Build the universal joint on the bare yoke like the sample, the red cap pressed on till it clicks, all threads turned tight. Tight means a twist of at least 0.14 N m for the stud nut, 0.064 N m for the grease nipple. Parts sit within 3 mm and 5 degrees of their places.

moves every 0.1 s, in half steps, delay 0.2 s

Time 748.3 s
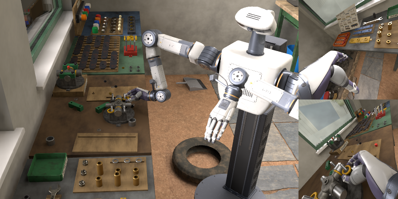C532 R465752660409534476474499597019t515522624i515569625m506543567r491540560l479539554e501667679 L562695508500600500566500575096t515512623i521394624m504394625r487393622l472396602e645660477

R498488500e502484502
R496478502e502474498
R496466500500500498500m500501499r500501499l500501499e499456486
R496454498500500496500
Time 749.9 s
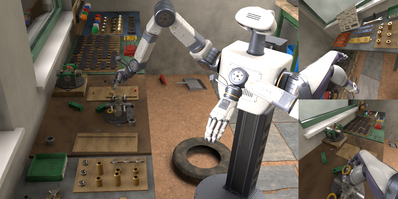C532 R447727652451585480479510597020t515522624i515569625m506545563r490543556l478542551e514615621 L562695508500600500566500575096t515512623i521394624m504394625r487393622l472396602e644660477

R460528473500498454500
R469544486500500452500
R475552492500502454500
R476554494500502454500
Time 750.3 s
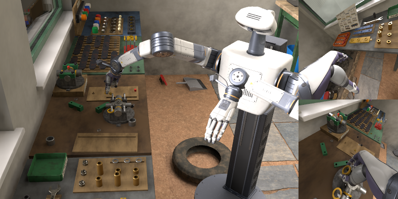C532 R438731646479596480481516597020t515522624i515569625m506545563r490543556l478542551e511638588 L562696508500600500566500575096t515512623i521394624m504394625r487393622l472396602e644659477

R475554490498500454500
R473556488498500454500
R475552490497500458500
R487544493497500466500
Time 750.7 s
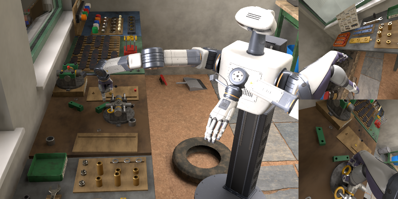C532 R434743644512597479489522597020t515522624i515569625m506545563r490543556l478542551e501657592 L562695508500600500566500575096t515512623i521394624m504394625r487393622l472396602e645659477

R496530496496500476500
R506514494497500486500
R510504497
hold
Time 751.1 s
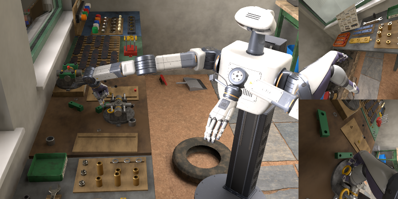C532 R432751643534591478495525597020t515522624i515569625m506545563r490543556l478542551e493672604 L562695508500600500566500575096t515512623i521394624m504394625r487393622l472396602e645659477

hold
hold
hold
hold
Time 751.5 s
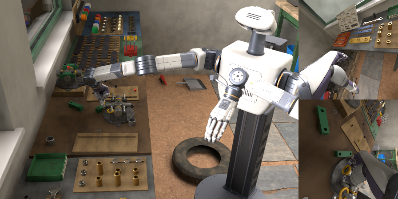C532 R434751643535591478495526597020t515522624i515569625m506545563r490543556l478542551e493672604 L562695508500600500566500575096t515512623i521394624m504394625r487393622l472396602e645659477

hold
Rt500514497
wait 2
R502500500500498500500
R504500500500498498500
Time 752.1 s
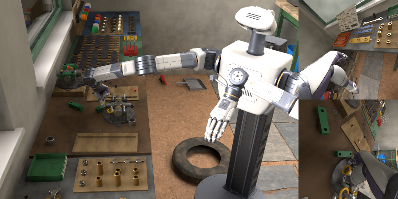C532 R434751643535591477495526597020t515523624i515569625m506545563r490543556l478542551e493672604 L562695508500600500566500575096t515512623i521394624m504394625r487393622l472396602e645659477

R506500500
R506500500
R506500498500498500500
R506500498
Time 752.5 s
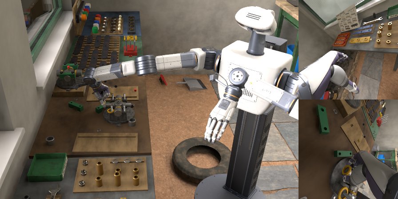C532 R434752643536591478495526596020t514523624i515569625m506545563r490543556l478542551e493672604 L562695508500600500566500575096t515512623i521394624m504394625r487393622l472396602e645659477

hold
hold
hold
R508500501500502500500
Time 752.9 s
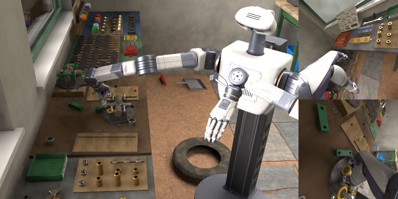C532 R436752643536591478494526596020t514523624i515569625m506545563r490543556l478542551e493671603 L562695508500600500566500575096t515512623i521394624m504394625r487393622l472396602e645659477

R516500501
R520498502500502500500
R520498502
R512500501
hold
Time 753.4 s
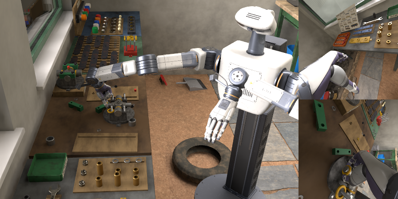C532 R438752643536591478495526596020t514523624i515569625m506545563r490543556l478542551e494670601 L562695508500600500566500575096t515512623i521394624m504394625r487393622l472396602e645659477

hold
hold
Rt501507499i501493499
Rt500501500i500499500
Rt500498500i500502500
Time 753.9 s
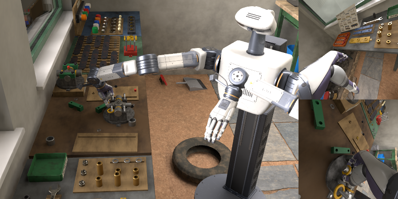C532 R440752643536591478495526597020t514523624i515569625m506545563r490543556l478542551e495669599 L562695508500600500566500575096t515512623i521394624m504394625r487393622l472396602e645659477

Rt500496500i500504500
Rt500494500i500506500m500499503r500499502l500499501
Rt501496500m500499506r500497503l500500503
R500500500500502500500m500500506r500498506l500499503
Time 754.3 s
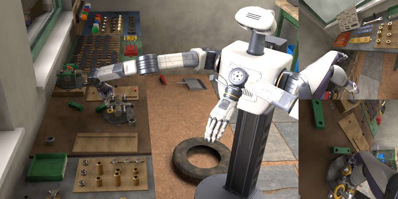C532 R440752643536591478495526597025t514519624i515573626m506545563r490543556l478542551e495669599 L562695508500600500566500575096t515512623i521394624m504394625r487393622l472396602e645659477

Rt501500500m500500506r500499504l501498506
Rm500499505
Rm500499504r500500502l500500503
Rr500500502l500500502
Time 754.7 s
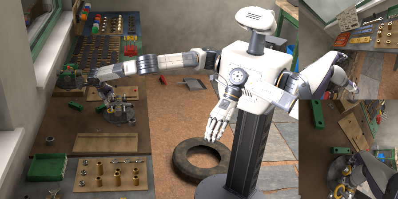C532 R440752643536591477496526597029t515516624i515577626m506544571r490540562l479539557e495669600 L562695508500600500566500575096t515512623i521394624m504394625r487393622l472396602e645659477

Rr500500502
Rm500500501r500500502
R500496500r500500502
R498490500
R496474502
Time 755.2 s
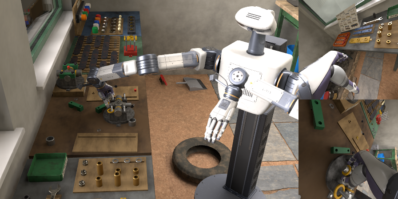C532 R440752643536591477496526597029t515517624i515577626m506543574r490540565l478539559e495669600 L562695508500600500566500575096t515512623i521394624m504394625r487393622l472396602e645659477

R494456504
R496438504
R498422502
R498410502
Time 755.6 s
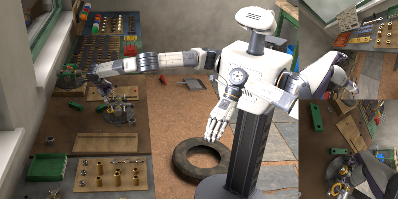C532 R439745644536591477496526597029t515517624i515577626m506543574r490540566l478539559e495666600 L562695508500600500566500575096t515512623i521394624m504394625r487393622l472396602e645659477

R500406500
R500406500
R500408500
R500424500
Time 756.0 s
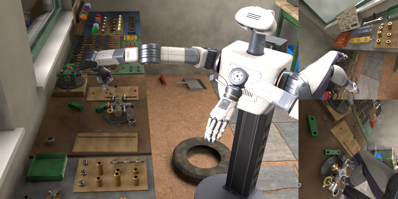C532 R438725644536591477496526597029t515517624i515577626m506543574r490540566l478539559e497656600 L562695508500600500566500575096t515512623i521394624m504394625r487393622l472396602e645659477

R500448500
R498472500
R498490500
hold
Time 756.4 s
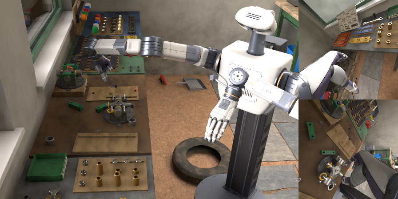C532 R439711644536591477496526597029t515517624i515577626m506543574r490540566l478539559e499648600 L562695508500600500566500575096t515512623i521394624m504394625r487393622l472396602e645659477

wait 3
R500502500
R500504502
R498506504502500502500
R495508508502502506500e500508494
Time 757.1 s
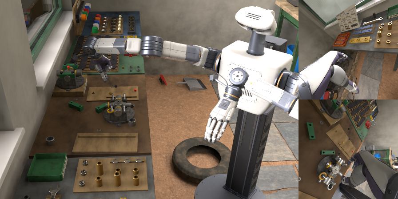C532 R438710644536591477496526597029t515517624i515577626m506543574r490540566l478539559e499647601 L562695508500600500566500575096t515512623i521394624m504394625r487393622l472396602e645659477

R495510510502502506500e498512494
R495510510502504506500e498514494
R491512511501504508500e498514494
R491514515501504510500e499518492
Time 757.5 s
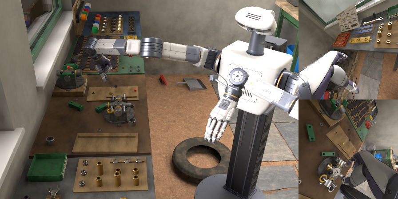C532 R438712646533592478496525597029t515517624i515577626m506543574r490540566l478539559e499649600 L562695508500600500566500575096t515512623i521394624m504394625r487393622l472396602e645660477

R491514517503504512500e499518490
R488512519503504514500e501520488
R486512521505504516500e499522488
R484512523505506518500e499526488
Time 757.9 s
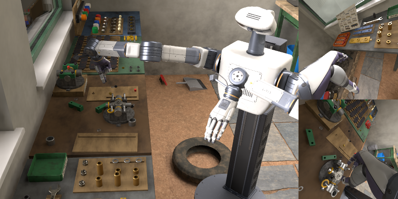C532 R435715649526594478498523597029t515517624i515577626m506543574r490540566l478539559e498652598 L562695508500600500566500575096t515512623i521394624m504394625r487393622l472396602e645660477

R482512525504506520500e499528488
R482510525506506523500e501526486
R480506523506506525500e503530482
R478502520506506527500e503534482
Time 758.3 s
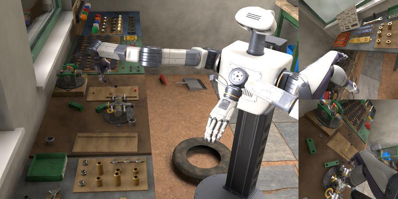C532 R432718653512597480498520598029t515517624i515577626m506543574r490540566l478539559e498658596 L562695508500600500566500575096t515512623i521394624m504394625r487393622l472396602e645659477

R476500520508506531500e506536478
R477496516508506533500e508536477
R475492510507506535500e512536473
R475488508507506539500e514538471
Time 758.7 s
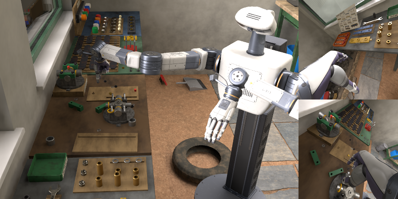C532 R426719658492599485499515599029t515517624i515577626m506543574r490540566l478539559e499665592 L562695508500600500566500575096t515512623i521394624m504394625r487393622l472396602e645659477

R476484502505506540500e514536473
R478480498503508544500e521538467
R483476493502508546500e525538464 Le500504500
R487472487502508548500e529536462
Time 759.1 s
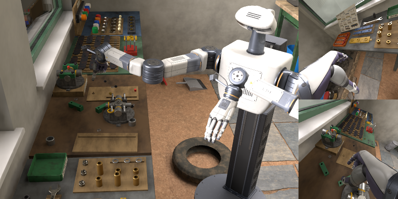C532 R420716660464593491500510599029t515517624i515577626m506543574r490540566l478539559e501672587 L562695508500600500566500575096t515512623i521394624m504394625r487393622l472396602e645659477

R493468483500508550500e535540459
R499464484498510554500e537542461
R505458484498510556500e539542463
R511450487497512560500e543544463
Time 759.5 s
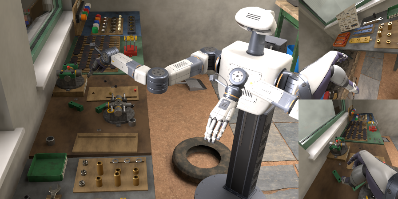C532 R415709658434575495503510600029t515517624i515577626m506543574r490540566l478539559e507680579 L562695508500600500566500575096t515512623i521394624m504394625r487393622l472396602e644660477

R517444491497514564500e543542467
R518436495499514570500e540544475
R518434501500514572500e533546485
R509442509503514566500e518538495
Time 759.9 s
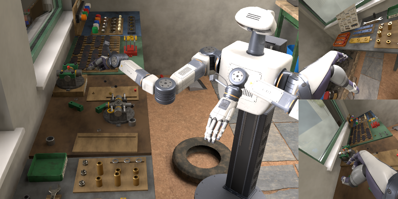C532 R417697655408539501506513599029t515517624i515577626m506543574r490540566l478539559e516689571 L562695508500600500566500575096t515512623i521394624m504394625r487393622l472396602e644660477

R499452512503514560500
R489460511506514557500
R485468513508512553500
R483476513508510551500
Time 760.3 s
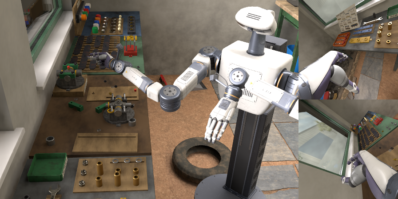C532 R419682657401491511509515598029t515517624i515577626m506543574r490540566l478539559e520697570 L562695508500600500566500575096t515512623i521394624m504394625r487393622l472396602e644660477

R481482511508508549500
R485486507508508549500
R492490505508506551500e469518542
R500494504508504553500e469516544
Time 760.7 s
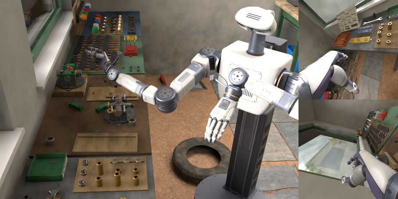C532 R415675660413454517511514598029t515517624i515577626m506543574r490540566l478539559e516702576 L562695508500600500566500575096t515512623i521394624m504394625r487393622l472396602e644660477

R510496503508502557500
R520494500505496563500e470516548
R529494494507488569500e472514548
R537490487508478577500e474514550
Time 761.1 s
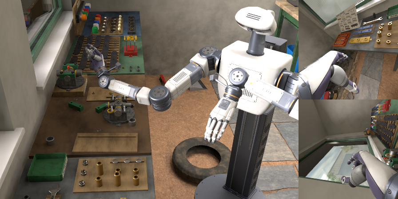C532 R416672660438424516510513599029t515517624i515577626m506543574r490540566l478539559e509706585 L562695508500600500566500575096t515512623i521394624m504394625r487393622l472396602e644660477

R542486481510466583500e478516550
R542486477514456581500e480514547
R538488475518448574500e485512539
R534488475521442568500e487510533
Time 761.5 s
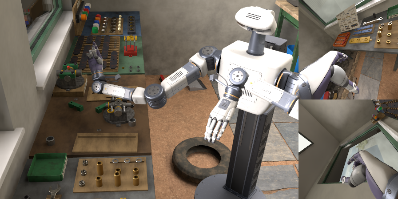C532 R425669658486401505488507599029t515517624i515577626m506543574r490540566l478539559e504709595 L562695508500600500566500575096t515512623i521394624m504394625r487393622l472396602e644660477

R530490474523438564500e490508531
R526494476528434558500e490510531
R522496478530432554500e492510531
R518498479532430551500e492508529
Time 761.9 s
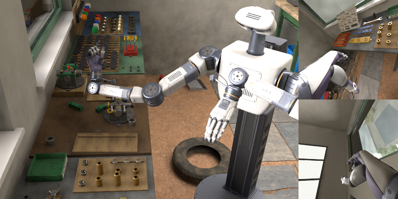C532 R435667652536407497452478585029t515517624i515577626m506543574r490540566l478539559e502711602 L562695508500600500566500575096t515512623i521394624m504394625r487393622l472396602e644660477

R516498479537430545500e492508531
R514498479543428539500e493512534
R512494479552426534500e493512538
R508490477562428527500e493510544
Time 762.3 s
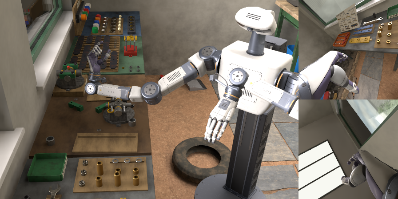C532 R440668647568427504433440544029t515517624i515577626m506543574r490540566l478539559e500713609 L562695508500600500566500575096t515512623i521394624m504394625r487393622l472396602e644660477

R506484470575430516500e496516552
R501476456596436499500e499524568
R495474435622450481500e503528587
R488486417635474468500e506528599
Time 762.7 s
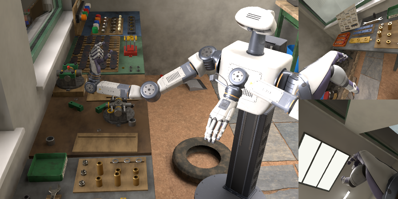C532 R442666642576437514441423476029t515517624i515577626m506543574r490540566l478539559e499716617 L562695508500600500566500575096t515512623i521394624m504394625r487393622l472396602e644660477

R479512408633502464500e513522597
R473540412625522469500e515514593
R468564425616536477500e517510590
R464580441612544485500e517504588
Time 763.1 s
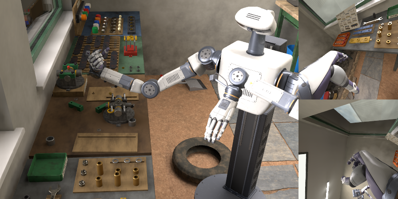C532 R439663624562429466444490418029t515517624i515577626m506543574r490540566l478539559e501721636 L562695508500600500566500575096t515512623i521394624m504394625r487393622l472396602e644660477

R463590461607546492500e517494586
R465594483604546502500
R468594504603546512500
R472588520601540518500e515462587
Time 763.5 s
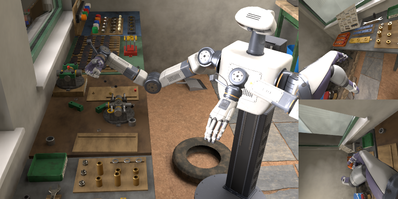C532 R431682609536476410428554457029t515517624i515577626m506543574r490540566l478539559e504721655 L562695508500600500566500575096t515512623i521394624m504394625r487393622l472396602e644660477

R484578529593530517500e513444589
R495568538581518510500e510426583
R505560540566508499500e503414568
R511552545553504488500e498408554
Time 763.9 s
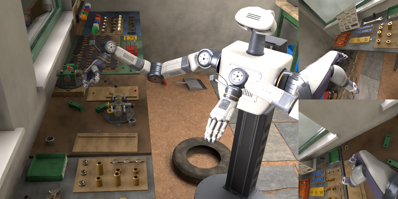C532 R425703612508547412419554522029t515517624i515577626m506543574r490540566l478539559e507713673 L562695508500600500566500575096t515512623i521394624m504394625r487393622l472396602e644660477

R516544547544504479500e495408538
R518532548538504475500e492404523
R521524546534506473500e489402511
R521516544530508472500e490404503
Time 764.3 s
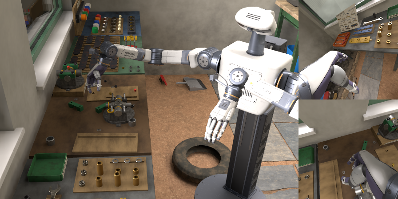C532 R427716622509578439423545546029t515517624i515577626m506543574r490540566l478539559e507695685 L562695508500600500566500575096t515512623i521394624m504394625r487393622l472396602e644660477

R521508542530510474500e488408493
R519502538530510476500e489410483
R518498531528510478500e486418473
R516492525528510480500e487420465
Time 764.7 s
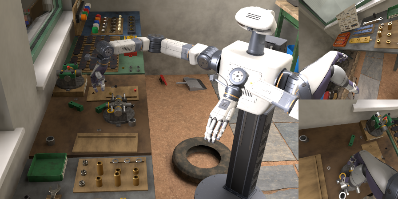C532 R432721633522588458436546561029t515517624i515577626m506543574r490540566l478539559e505675686 L562695508500600500566500575096t515512623i521394624m504394625r487393622l472396602e644660477

R517490519527512482500e487428459
R515488515525512484500e486434453
R513486511525510486500e486440449
R512484505523510488500e488446447
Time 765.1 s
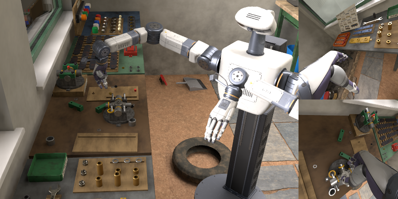C532 R436720639533591474448541575029t515517624i515577626m506543574r490540566l478539559e503658679 L562695508500600500566500575096t515512623i521394624m504394625r487393622l472396602e644660477

R510484499523510490500e488454443
R508484495521510490500e488460441
R507486492521510492500e488466441
R507486488519508493500e490470443
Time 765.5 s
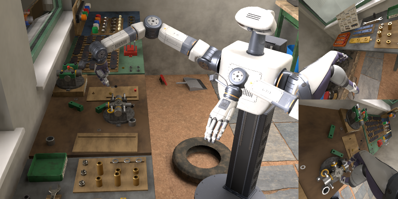C532 R439716641540591487458531585029t515517624i515577626m506543574r490540566l478539559e500647668 L562695508500600500566500575096t515512623i521394624m504394625r487393622l472396602e644660477

R507488485519508493500e492478443
R507488483516506495500e494480443
R508490481514506495500e496482446
R506490480514506497500e496486450
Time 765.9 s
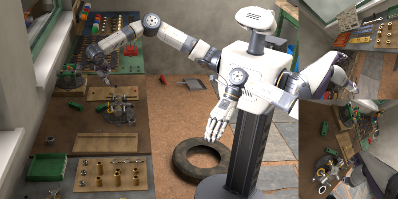C532 R440713639544590497465520591029t515517624i515577626m506543574r490540566l478539559e498640656 L562695508500600500566500575096t515512623i521394624m504394625r487393622l472396602e644660477

R506492480512506497500e496490452
R506496480512504497500e498494454
R504496480510504499500e499496458
R504496480510504499500e499498462
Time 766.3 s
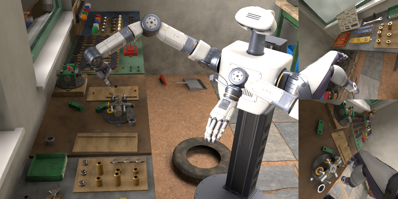C532 R442711635547588504470512595029t515517624i515577626m506543574r490540566l478539559e497637644 L562695508500600500566500575096t515512623i521394624m504394625r487393622l472396602e644660477

R505496482508502499500e499496466
R505498484506502498500e500496470
R503498484506502500500e500500474
R503500486506502500500e500502478
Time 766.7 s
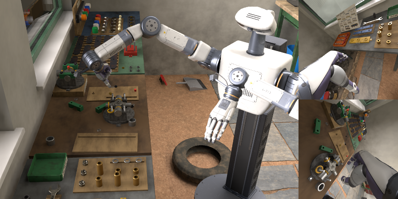C532 R443711631548587510472505596029t515517624i515577626m506543574r490540566l478539559e497636636 L562695508500600500566500575096t515512623i521394624m504394625r487393622l472396602e644660477

R503500488e500500480
R503500492502500498500
R500500494502500498500
R500500496502500500500
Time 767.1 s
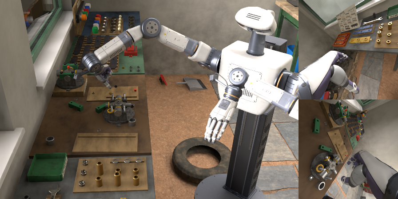C532 R443710628548587512473501596029t515517624i515577626m506543574r490540566l478539559e497636631 L562695508500600500566500575096t515512623i521394624m504394625r487393622l472396602e644660477

hold
hold
R502502500500494502500t500499500i500501500e501496514
R502506500498484506500e506488531
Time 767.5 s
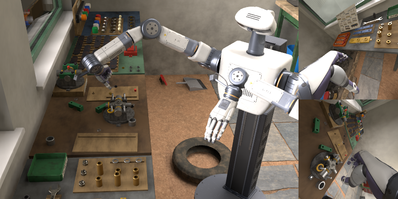C532 R444710627548587513473500596029t515517624i515577626m506543574r490540566l478539559e497637630 L562695508500600500566500575096t515512623i521394624m504394625r487393622l472396602e644660477

R502510500495470512500e512478547
R502512500493458515500t500499500e517476565
R504514498491450517500e520476574
R504516498489448517500e525476570
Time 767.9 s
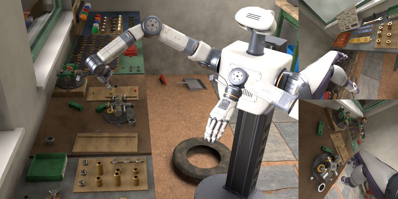C532 R444712627543589517462500593030t515516624i515578626m506543574r490540566l478539559e498634635 L562695508500600500566500575096t515512623i521394624m504394625r487393622l472396602e644660477

R504516500487448515500
R504516500485448515500
R504516500483448513500
R504516502483450511500
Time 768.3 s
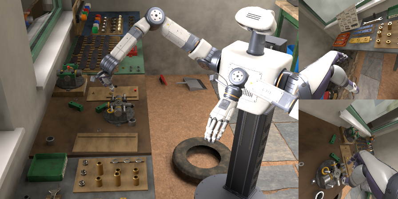C532 R444715627524594523430500572030t515515624i515578626m506543574r490540566l478539559e503630650 L562695508500600500566500575096t515512623i521394624m504394625r487393622l472396602e644660477

R504516502483450509500e528512580
R502516502481448509500e532516579
R502518502479448506500e534520577
R502518502480448504500e535520569
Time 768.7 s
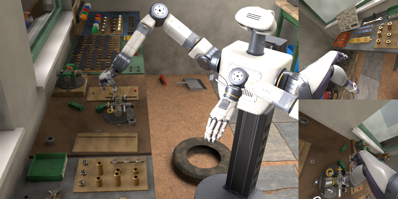C532 R444719627508598517409500541031t515515624i515578626m506543574r490540566l478539559e508631667 L562695508500600500566500575096t515512623i521394624m504394625r487393622l472396602e645660477

R502518504480448502500e534514559
R500516504480448500500e531510546
R500518504480448496500e524506532
R500518504480450496500e518514527
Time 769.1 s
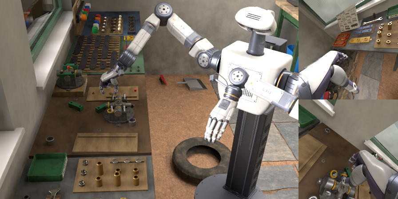C532 R444722627501600503400500503031t515515624i515578626m506543574r490540566l478539559e516634682 L562695508500600500566500575096t515512623i521394624m504394625r487393622l472396602e645660477

R496514504480454496500e511538537
R496512504482456495500e506566549
R496514504485456493500
R498518502485452491500
